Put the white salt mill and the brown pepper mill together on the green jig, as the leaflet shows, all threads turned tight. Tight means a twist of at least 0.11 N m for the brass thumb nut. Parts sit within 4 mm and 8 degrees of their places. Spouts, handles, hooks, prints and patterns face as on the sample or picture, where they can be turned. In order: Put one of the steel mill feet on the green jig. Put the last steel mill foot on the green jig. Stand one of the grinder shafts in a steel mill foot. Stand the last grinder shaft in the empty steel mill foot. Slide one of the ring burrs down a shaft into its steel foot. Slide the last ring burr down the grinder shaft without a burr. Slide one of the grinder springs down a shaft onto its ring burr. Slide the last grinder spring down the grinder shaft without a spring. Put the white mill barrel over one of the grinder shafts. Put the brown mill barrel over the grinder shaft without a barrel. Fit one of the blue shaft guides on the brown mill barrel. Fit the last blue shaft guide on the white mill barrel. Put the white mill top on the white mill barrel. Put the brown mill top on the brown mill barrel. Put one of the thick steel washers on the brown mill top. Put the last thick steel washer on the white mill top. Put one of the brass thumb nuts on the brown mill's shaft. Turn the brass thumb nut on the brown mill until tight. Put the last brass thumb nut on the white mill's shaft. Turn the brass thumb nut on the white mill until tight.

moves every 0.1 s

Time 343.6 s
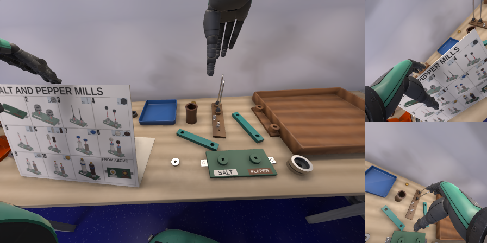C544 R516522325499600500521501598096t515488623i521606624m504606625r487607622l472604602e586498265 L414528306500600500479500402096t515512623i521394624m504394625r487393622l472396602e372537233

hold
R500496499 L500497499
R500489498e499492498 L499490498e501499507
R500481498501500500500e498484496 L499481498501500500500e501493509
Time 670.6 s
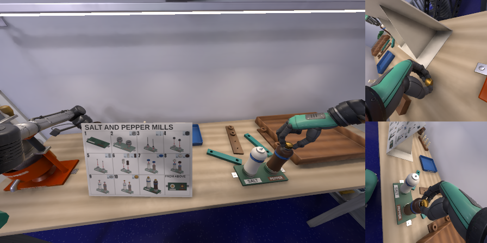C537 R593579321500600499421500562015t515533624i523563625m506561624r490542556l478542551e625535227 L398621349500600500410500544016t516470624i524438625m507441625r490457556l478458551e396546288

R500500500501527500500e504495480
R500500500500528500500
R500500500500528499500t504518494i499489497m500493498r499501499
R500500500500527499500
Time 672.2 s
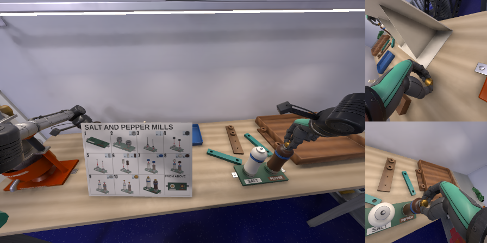C537 R593580320500600500553500585015t515532624i524563625m506561625r489543556l478542551e626532226 L398621349500600500410500544016t516470624i523438625m507441625r490457556l478458551e396545288

R500499500500501500500
Lt500490497m499503499
Rt504523491i498487495m500492496
Rt502511497i499494498m500496498
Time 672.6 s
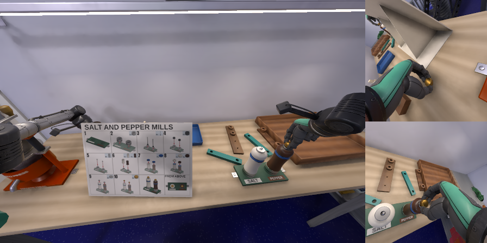C537 R593580320500600500554500584015t515532624i524563625m505561625r489543556l478542551e626532226 L398621349500600500410500544016t515470624i523438625m506441625r490457556l478458551e396545288

R500499500500499500500t500499500i499500500m500500501
R500499500500495500500i500501500m500501500
R500499499500489500500t500499500i500501500m500501500
R500500499500479500500t500499500i500502500m500502500
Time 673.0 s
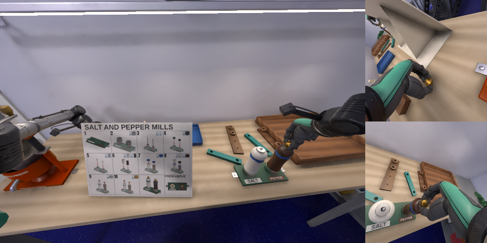C537 R593579320500600500543500590020t515530624i524565625m505563625r489543556l478542551e626532225 L398621349500600500410500544016t515470624i523438625m506441625r490457556l478458551e396545288

R500500500499468500500t500497500i500503500m500503500
R500501500499460500500i500503500m500504500
R501501500499455501500t500497500i500501500r500499501l500499501
R501501500500452501500r500499502l500500503
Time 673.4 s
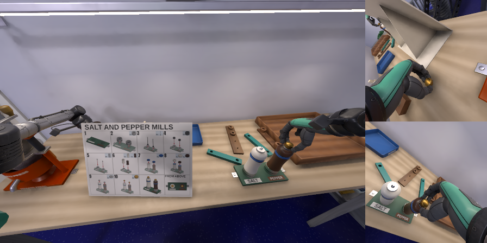C537 R593580320501600499485501599026t515526624i524568625m505567625r490542556l478541552e627533218 L398621349500600500410500544016t515470624i523438625m506441625r490457556l478458551e396545288

R501500501500452501500i500501500m501501500r500498506l500499504
R501500501500452501500i500501500m501501500r500499504l501497504e498500516
R500500500499449501500r501498504l501498505
R500500500499446501500r501498503
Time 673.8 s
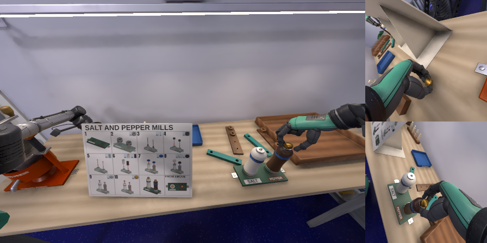C537 R594580321501600499429501571027t515526624i524568625m506568625r490540561l478539556e626534224 L398621349500600500410500544016t515470624i523438625m506441625r490457556l478458551e396546288

R499501500499444501500r500499503l501500502e489501545
R499500501499444501500r500500502l501500502
R499499501499445500500
R499499500499446500500r500501501l500500501e476499548
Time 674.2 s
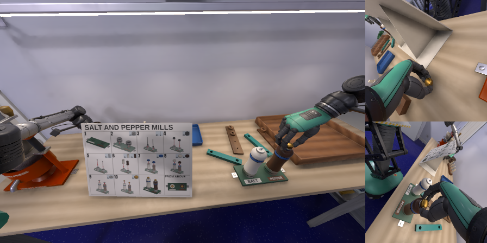C537 R593580321500600500401500488028t515526624i524568625m506568625r490539565l479539560e620535243 L398621349500600500410500544016t515470624i523438625m506441625r490457556l478458551e396546288

R499499499499450500500r500501501
R500499500499457500500t500502500i500498500m500498500r500501501
R500500500499468499500t500504500i500495500m500495500
R500500500499479499500
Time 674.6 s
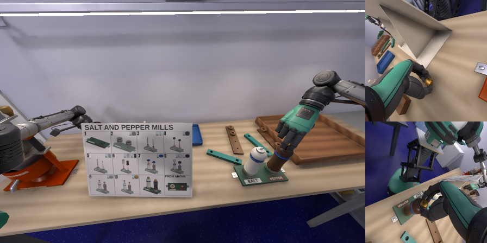C537 R593580321499600500423499437022t515528624i524565625m506565625r490540566l479539560e611534257 L398621349500600500410500544016t515470624i523438625m506441625r490457556l478458551e396546288

R500499499500490499500t500504500i500495500m500495500
R500499499500497499500t500499500i500498500m500499500
Rt501511497i499495499m500495498r500500499l500500499
R501500500t503524491i498490496m499490495r500500497l501500497
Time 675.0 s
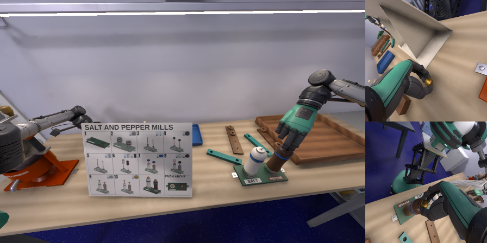C537 R593580321500600500426500432018t515530624i524562625m506563625r490540565l479539559e610534259 L398621349500600500410500544016t515470624i523438625m506441625r490457556l478458551e396546288

Rt504533486i498485494m499486493
R500500500500501500500t502523491i498489496m499489495r500500497l501501497
R500499500500507500500t502520493i498491497m500490496r500500497l501500497
R500499500500514499500e507497491
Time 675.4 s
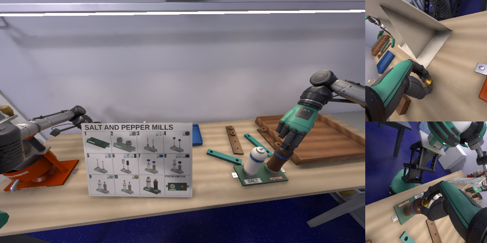C537 R593580321500600499422500438016t515532624i523562625m506562625r491540561l479539555e610534259 L398621349500600500410500544016t515470624i523438625m506441625r490457556l478458551e396546288

R500500499500520499500t502520493r500500497l500500498
R501500499501525500500
R501500500501527500500t502521492i499490496m500489495r499501497l500500498
R501500500501526500500l500501498
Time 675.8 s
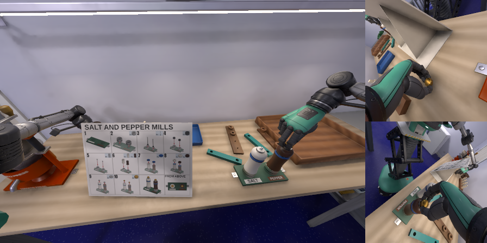C537 R593580321501600499405500469016t514532623i524561625m506563625r490541558l479540553e615534252 L398621349500600500410500544016t515470624i523438625m506441625r490457556l478458551e396545288

R500500499500520500500t503523491i498489496m499488495
R500500500500498500500t504526489i498488496m499486494r500501499l500501499
Rl500501499
Rr500501499
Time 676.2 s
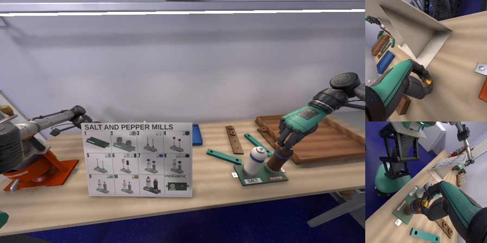C537 R593580321500600500404500472015t514532623i524562625m506563625r490541557l478541552e616535250 L398621349500600500410500544016t515470624i523438625m506441625r490457556l478458551e396545288

Rt504525490r500501499l500501499
hold
hold
R500500500500504500500
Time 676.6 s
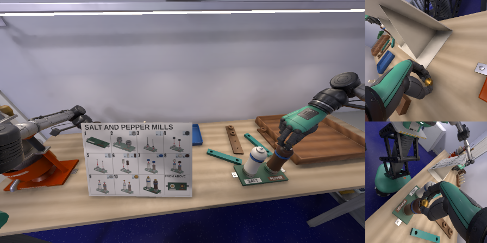C537 R593580321500600500404500473015t514532623i524562625m506563625r490542556l478542551e616535250 L398621349500600500410500544016t515470624i523438625m506441625r490457556l478458551e396545288

R500500500500508500500
R500500499501510500500t504524491i497488496m499487494r499501500
R500500499501510500500
R501500500500510500500
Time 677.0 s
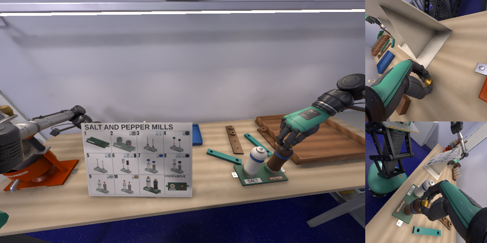C537 R593580321500600500401500485015t513532623i524562625m505563625r490543556l478542551e618535246 L398621349500600500410500544016t515470624i523438625m506441625r490457556l478458551e396545288

R501500500500510500500
R500500500500510500500t506526489i498487495m501486493
R500500500500510500500
R500500500500511500500
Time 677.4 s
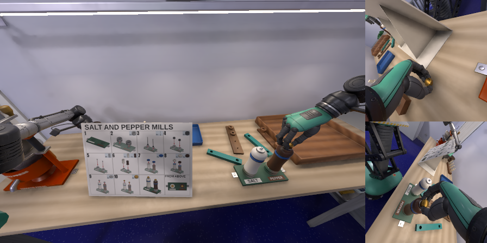C537 R593580321500600500400500500015t513532623i524561624m507563625r489543556l478542551e620536243 L398621349500600500410500544016t515470624i523438625m506441625r490457556l478458551e396545288

R500500500500511499500m499485493e504496491
R501500500501510499500
R500500500501509500500
R500500500500508500500t509526489
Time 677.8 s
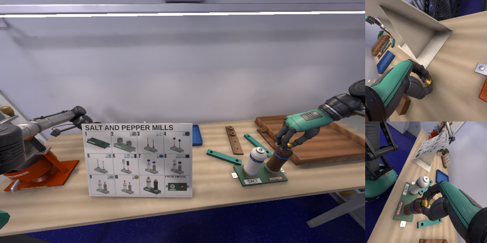C537 R593580321500600500401500514015t511533623i524561624m507563625r489543556l478542551e622535239 L398621349500600500410500544016t515470624i523438625m506441625r490457556l478458551e396546289

R501500500500505500500 Lt500489498
R501500500500504500500 Lt500490498
R500500500500504500500
R500500500500504500500
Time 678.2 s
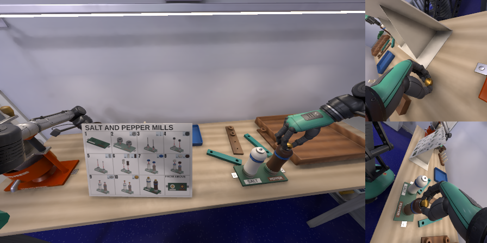C537 R593580321500600500402500522014t512533623i524561624m507563625r489543556l478542551e623535237 L398621349500600500410500544016t515470625i523438625m506441625r490457556l478458551e396546288

R500500500500503500500t511526489
hold
R500500500500501499500
hold
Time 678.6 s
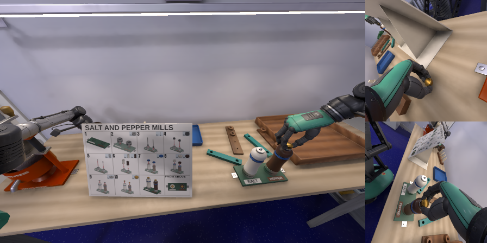C537 R593580321500600500403500523015t513533623i524561624m507563625r489543556l478542551e623535237 L398621349500600500410500544016t515470625i523438625m506441625r490457556l478458551e396546288

hold
R501500500500502500500
R501500500500504500500
R500500500500505500500
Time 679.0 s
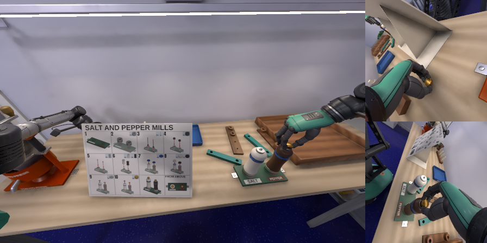C537 R593580321500600500404500527015t513533623i524561624m507563625r489543556l478542551e623535236 L398621349500600500410500544016t515470625i523438625m506441625r490457556l478458551e396546288

R500500500500505500500t512526489
R501500500500504500500
hold
hold
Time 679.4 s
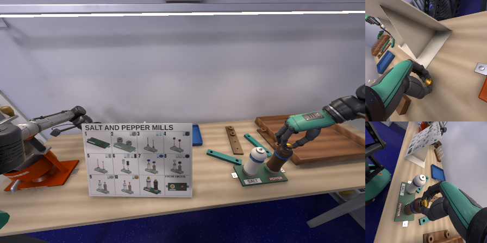C537 R593580321500600500405500530015t514533623i525561624m507563625r489543556l478542551e624535235 L398621349500600500410500544016t514470624i523438625m506441625r490457556l478458551e396546288

hold
Rt509520493i497491497m499488495
Rt503507498i499497499m500496498
Rt500499500i500501500m500501500
Rt500499500m500501500
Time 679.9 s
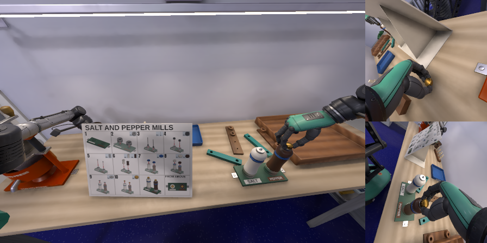C537 R593580321500600500405500530018t512531623i525562625m507565625r489543556l478542551e624535235 L398621349500600500410500544016t514470625i523438625m506441625r490457556l478458551e396546288

Rt501498500i500502500m500501500
Rt501498500i500502500m500502500
Rt501497500i500504500m500503500
Rm500503500
Rm500501500
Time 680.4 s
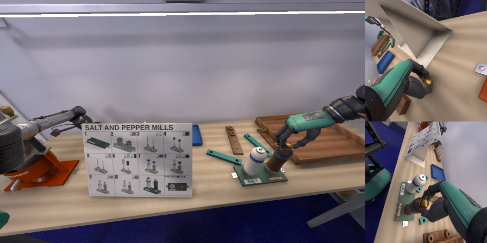C537 R593580321500600500405500531024t513528623i525566625m507568625r489543556l478542551e623535235 L398621349500600500410500544016t514470625i523438625m506441625r490457556l478458551e396546288

R499499500
Rt501499500r500498503l501498502
Rr501497504l500499503 Lt502490498
Rt501498501i499501501r500498506l501498506
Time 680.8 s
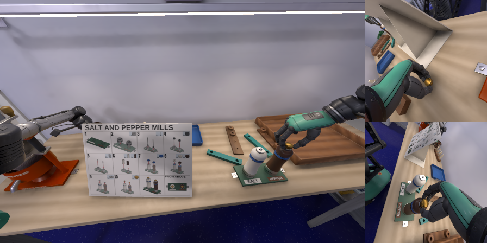C537 R593580321500600500405500531026t514527623i525566625m507568625r490541558l478540553e623535235 L398621349500600500410500544016t515470625i523438625m506441625r490457556l478458551e396546288

R500499500500501500500l500500504 L500498500
R500495500500505500500t501499501r500500503l500500502 L503486499500499500500
R500489500501510500500i500501500r500500502l500500502 L508471498500498500500
R501485498501515500500r500500502 L515458497500496500500
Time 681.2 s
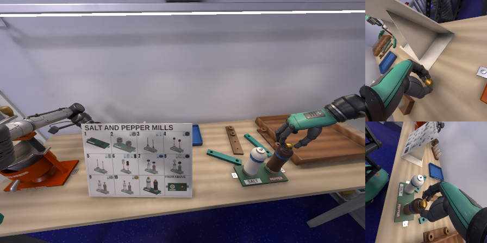C537 R593578321500600500407500538028t515525625i524568625m507568625r490540563l478540557e624535232 L400615349499600500410500543016t515470625i523438625m506441625r490457556l478458551e393543285

R503484495500518500500r500500502 L521450496500493500500
R508485489500520500500r500500502l501500501 L524447495500492499500t501488496i499508497
R512487482500520500500 L524447496500493499500t501486496i499509497m500504498
R516488477501520500500 L525449496500493500500t501485495i499510497m500505498
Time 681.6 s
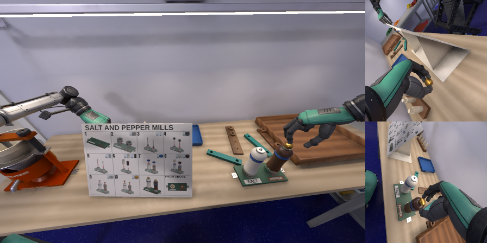C537 R596573318500600500419500559028t515525625i524568625m507568625r490540565l479540558e626533222 L408597347500600500406500534015t515470625i524438625m506441625r490457556l478458551e385536277

R517489475501519500500l500499501 L527450495499492500500
R517490474500519500500 L531452494499491499500
R517491474500519500500 L534455494500489499500t502486496
R517491475500519500500 L537458493500488499500
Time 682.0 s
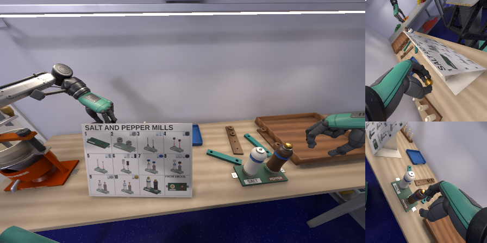C537 R604568306500600501443500582028t515525625i524568625m507568625r490540566l478539559e627533205 L422573345499600500402499520015t515469624i524438625m506441625r490457556l478458551e382532272

R517491475500519500500 L540460493499487499500
R517491475500520500500e494506468 L542463493499487500500e500491499
R517490475500520500500 L545466492500486500500e501490501
R517490475499519500500 L549474491500485499500
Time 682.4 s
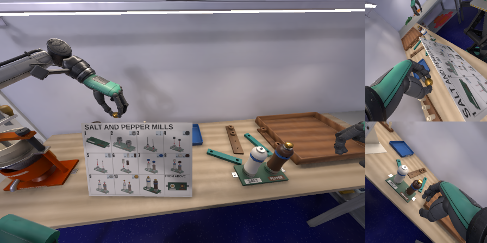C537 R610564296500600501465499594028t515525625i524568625m507568625r490540566l478539560e624534191 L437558342499600500400499504015t515469624i524438625m506441625r490457556l478458551e382528272

R518490474499519500500 L553482491500484499500
R517491474500519500500 L554489491500483499500
R517491475500519500500 L555492490500483499500
R517491475500519500500 L556495490499482500500e510490513
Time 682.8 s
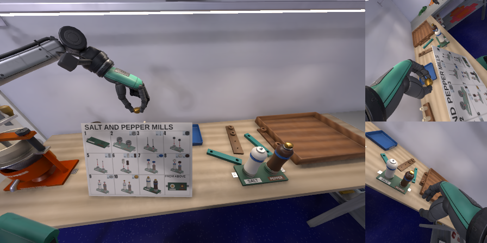C537 R618559284500600501497499600028t515525625i524568625m507568625r490540566l478539560e620535179 L463551337500600500403500477015t515469624i524438625m506441625r490457556l478458551e384526275

R517491476500519500500 L557497490499482500500e514486517
R514492480500516500500 L557499490500483499500e518486520
R510495485499511500500 L557500490500483499500e521486522
R505497492499506500500 L556500491500482500500e528481525
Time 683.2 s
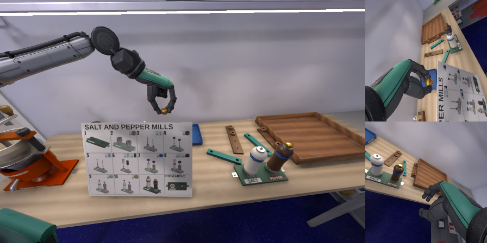C537 R624556275500600501520499598028t515525625i524568625m507568625r490540566l478539560e616536172 L487550333500600500412500453015t515469624i524438625m506441625r490457556l478458551e392520284

Re500502500 L556500491500482500500e534479526
L557502490500482499500e539478525
L556507490500482499500e545479524
L555512491500483500500e551481523
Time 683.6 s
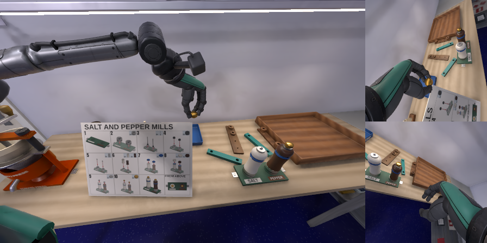C537 R625556275500600500522500598028t515525625i524568625m507568625r490540566l478539560e616537172 L511552328500600500427500432015t515469624i524438625m506441625r490457556l478458551e409510294

L553518491500484500500e554484520
L552522491500484500500t503486496
L551523491500483500500
L551524491500483499500
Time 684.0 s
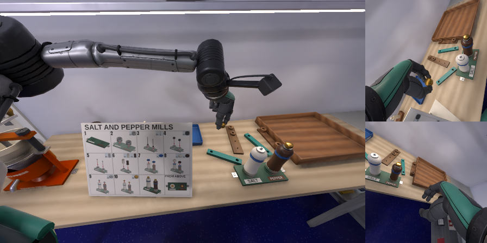C537 R625556275500600500522500598028t515525625i524568625m507568625r490540566l478539560e616537172 L533560324499600500445499416015t515469624i524438625m506441625r490457556l478458551e433506302

L551524491500484499500e565500504
L551524491500484500500
L549523491500484500500
L540519492500487500500
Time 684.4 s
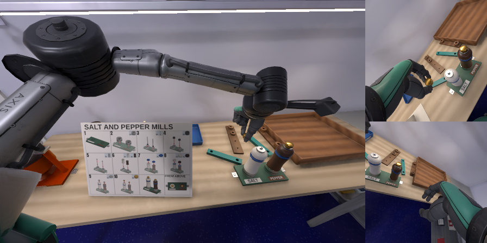C537 R624556275500600500522500598028t515525625i524568625m507568625r490540566l478539560e616537172 L552569321500600500463499407015t515470624i524438625m506441625r490457556l478458551e461507302

L529514495501490500500
L515507498
Lt502488497m500504499
L499500501t501490498i498508498m500503499
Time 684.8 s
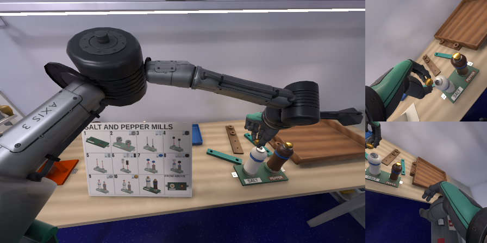C537 R624556275500600500522500598028t515525625i524568625m507568625r490540566l478539560e615537172 L563574319500600501474501403015t515470624i524438625m506441625r490457556l478458551e471510300

hold
hold
hold
L506500498e505511502
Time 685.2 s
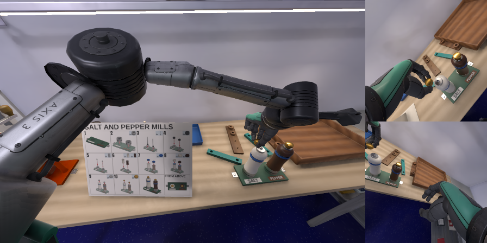C537 R624556275500600500522500598028t515525625i524568625m507568625r490540566l478539560e615537172 L563574319500600501474501403016t515470625i524438626m506441625r490457556l478458551e471510300

L511501496e511518502
L511504496e511517501
L509505498e509511500
L505503499e505506499
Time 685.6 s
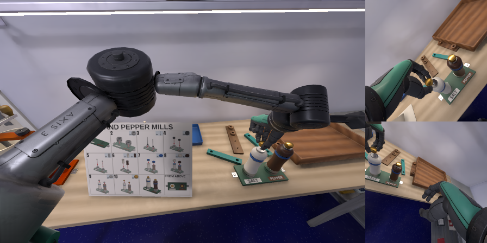C537 R624556275500600500522500598028t515525625i524568625m507568625r490540566l478539560e615537172 L568576318500600500474500403016t515470625i524438626m506441625r490457556l478458551e475517301

Le502503500
L499500499
hold
hold
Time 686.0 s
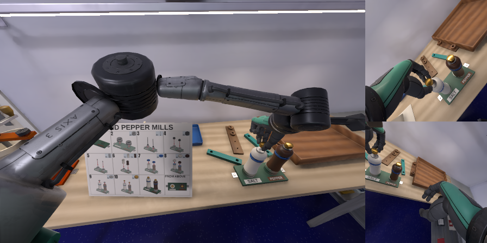C537 R625556275500600500522500598028t515525625i524568625m507568625r490540566l478539560e616537172 L568576318500600501474501403016t515470625i524438626m506441625r490457556l478458551e476518301

L500502500
L500504500e501509502
L500505500e499512503
L499505501e501509502
